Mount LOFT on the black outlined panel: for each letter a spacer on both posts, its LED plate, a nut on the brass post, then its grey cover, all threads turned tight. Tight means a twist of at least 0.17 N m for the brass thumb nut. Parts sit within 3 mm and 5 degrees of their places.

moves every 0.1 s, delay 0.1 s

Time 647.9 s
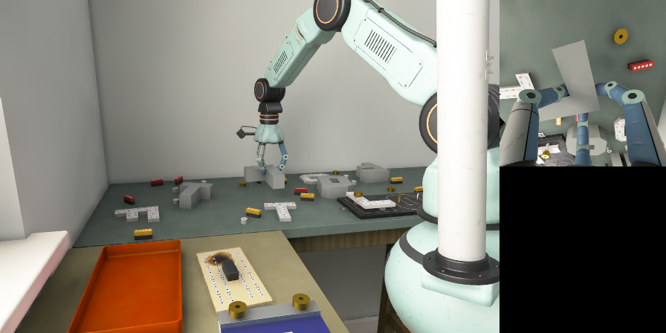C515 R519572526500600501543499590040t500472646i524514646m476514646e556459462

R525493484499467499500
R525498483500467499500i474483485m526483485
R525500483500467500500
R525500484499467500500
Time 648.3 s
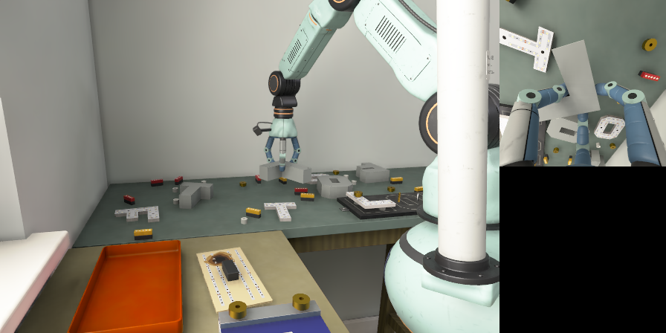C515 R530569519500600501495499600040t500472646i524514646m476514646e562451457

R525500484499467499500
R526500483500466499500
R525500483500466500500
R525499483500466500500
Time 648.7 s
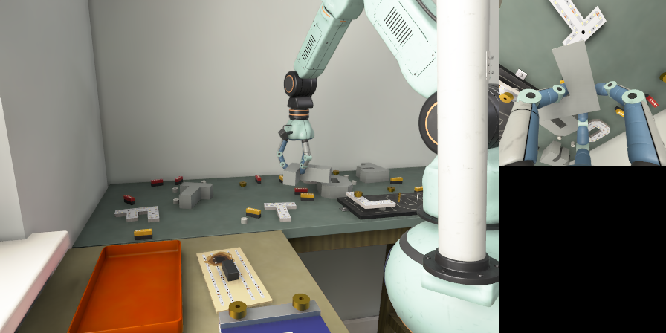C515 R541569512500600500447500585040t500472646i524514646m476514646e567445453

R525499484500467500500
R525500484500467499500
R526500483499466499500
R525500483499466499500
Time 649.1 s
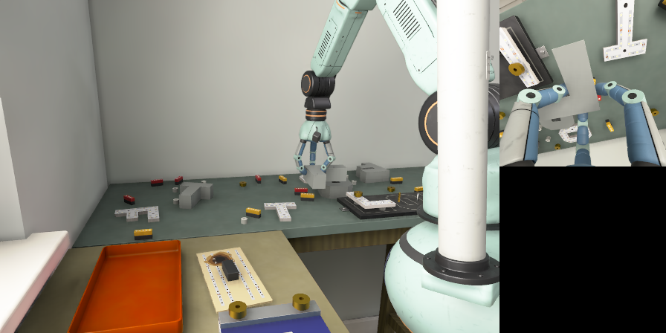C515 R552569504500600501413500549040t500472646i524514646m476514646e572441448

R524500484500467500500
R525500484500468500500
R526500483500467499500
R525500483500467499500
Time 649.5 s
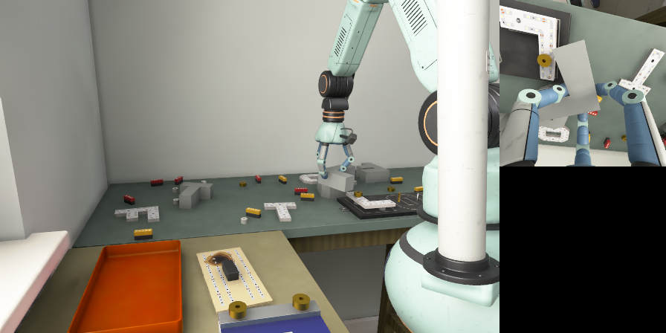C515 R563569497500600500400500501040t500472646i524514646m476514646e577437444

R524500484500467500500
R525500483500467500500
R526500483500466499500
R525502483500466499500
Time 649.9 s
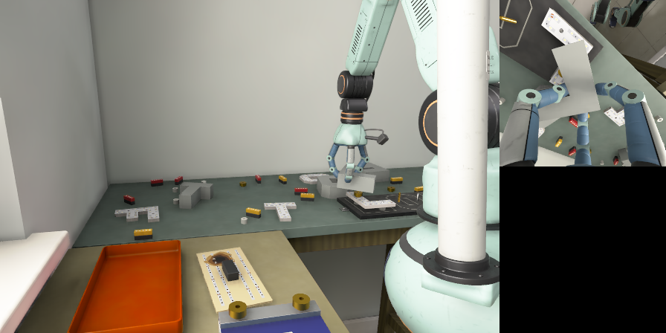C515 R574569490500600500412500453040t500472646i524514646m476514646e581434440

R522503485500470499500
R519505487499474499500
R514506491500481500500
R508506495500489500500t500523489i475482485m525482485
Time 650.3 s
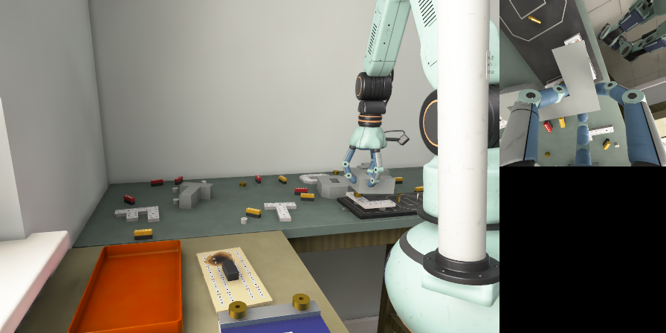C515 R583571483500600500438500421040t500472646i524514646m476514646e583433439

R504505497500494499500
hold
hold
hold
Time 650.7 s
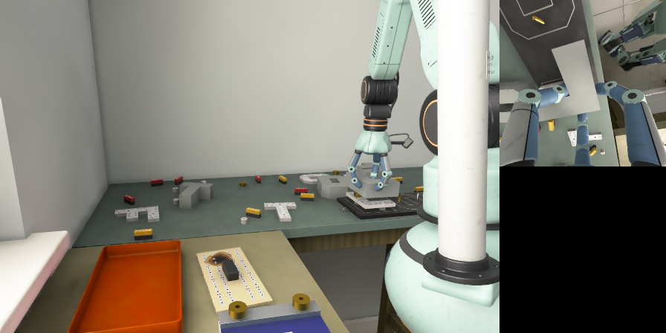C515 R585572482501600500445500417040t500472646i524514646m476514646e584434440

R500502500
R500505500501500500500
R500508500
R500509500
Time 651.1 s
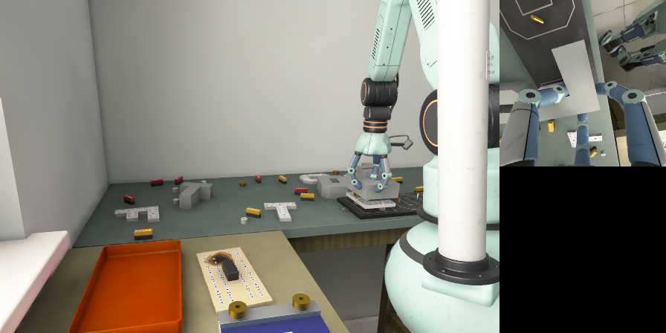C515 R585575482501600501445501417040t500472646i524514646m476514646e583434441

R500509500
R500508500
R500508500
R500508500
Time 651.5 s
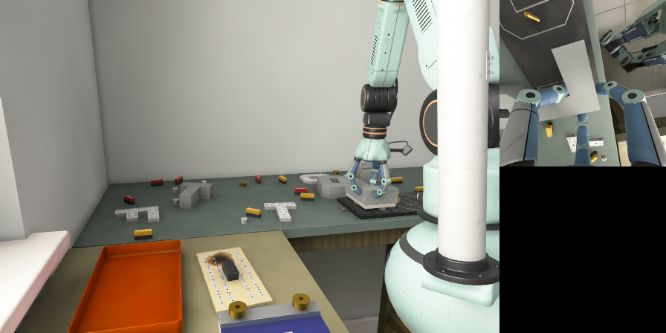C515 R585578482501600501445501417040t500472646i524514646m476514646e583436445

R500511500
R500514500
R500515500
R500514500
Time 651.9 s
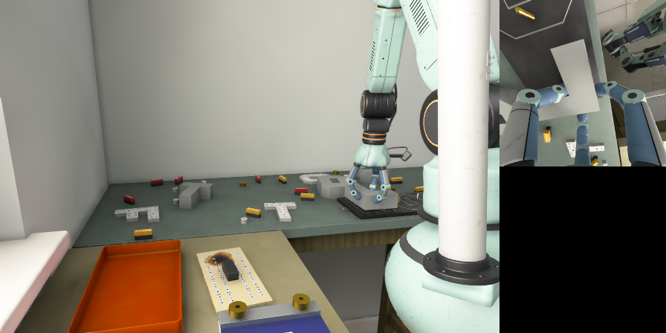C515 R585583482501600501445501417040t500471646i524513645m476513645e582439449

R500510500
R500507500t500522491i473485486m527485485
hold
R500507500
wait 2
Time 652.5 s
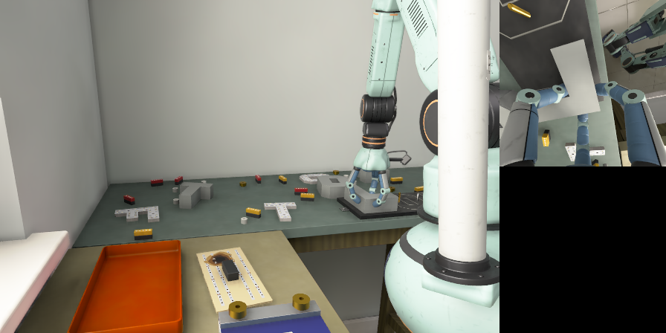C515 R585584482501600502445502417040t500472645i524514645m476514645e582440450

R500506500t500512496i486492494m514492494
R500504500t500501500i499500500m501500500
R500502500t500498500i501501500m499501500
R500500500t500496500i503501500m497501500
R500496500t500494500i505502500m494503500
R500491500t500493501i507503501m493503501
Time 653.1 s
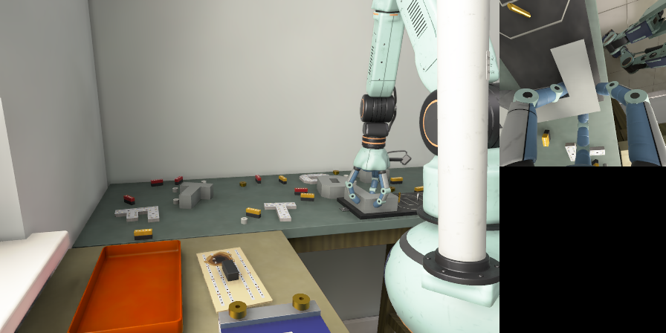C515 R585583482501600501445501417048t500467646i527516645m473516646e582439450

R500484500t500496501i505502501m495502501
R500481500m498501501
R500488500
R500496500
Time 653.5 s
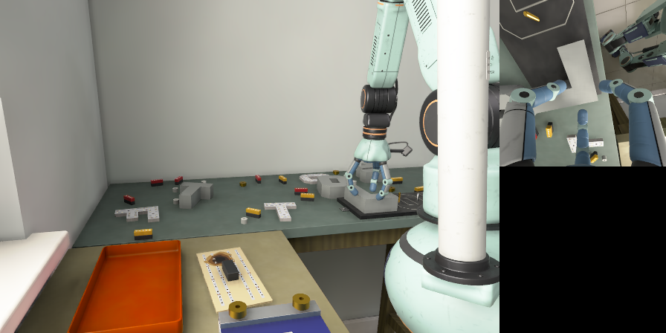C515 R585577482501600501445501417058t500463647i532518646m468518647e583436444

hold
hold
R492497498500502500500t500506500i495498500m505497500
R483494496500504500500t500512500i490495500m511494500
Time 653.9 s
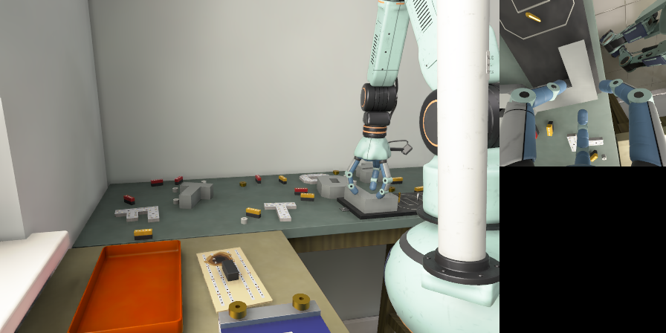C515 R583576482501600501444501417055t500465647i531518646m469518647e583435443

R472495495500506500500t500512500i490495500m511494500
R463497493500509500500i491494500m509495500
R454498492500511500500t500506498i493496498m508495497
R449498491500512501500t500503500i497498500m503498500
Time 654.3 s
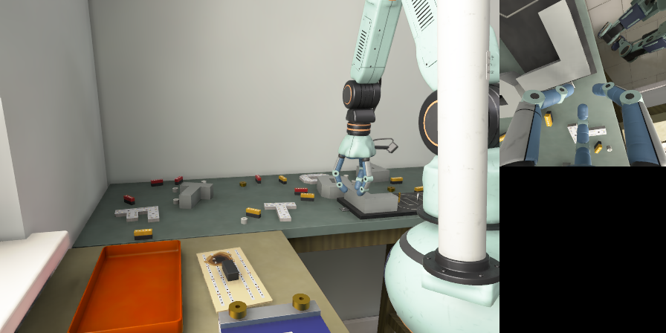C515 R568575479501600501434502425029t500477646i520511646m481511646e577435439

R448499490499512501500t500506498i493496497m508495497
R448500490499513501500t500513495i484491492m516491492
R448500491500513501500t500502499i498499499m503498499
R446500490500513501500t500495503i506503504m493504504
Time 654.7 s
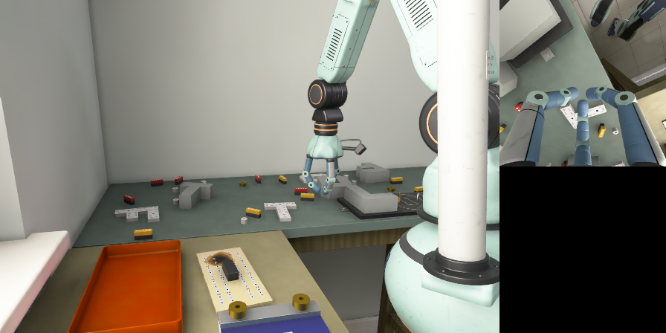C515 R545574476501600501421502438006t500487643i509505641m492504641e568436437

R446500490499513501500m489506505
R447501490499513501500t500496502i505503503
R448502491500512501500
R448503491500512501500
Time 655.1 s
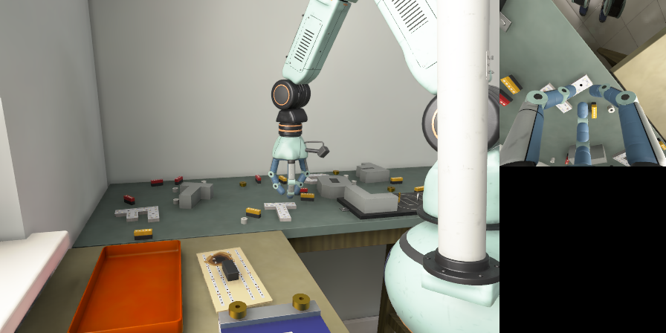C515 R522575472501600501411502454026t500479647i518510647m482510646e558440437

R448508491499513501500
R452513491499512501500
R463519493500509501500
R474522495500506501500
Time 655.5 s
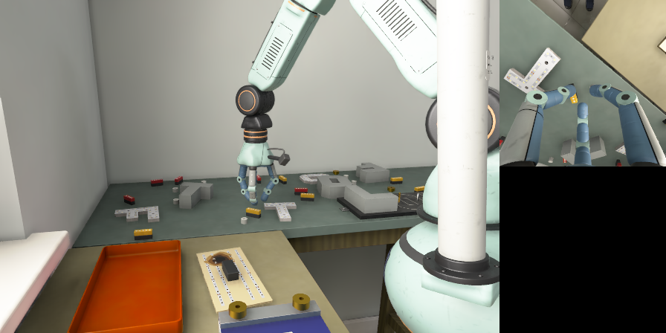C515 R502580468501600500405501470026t500479647i518510647m481510646e545448438

R487519498
R495514500500501501500
R499507500
hold
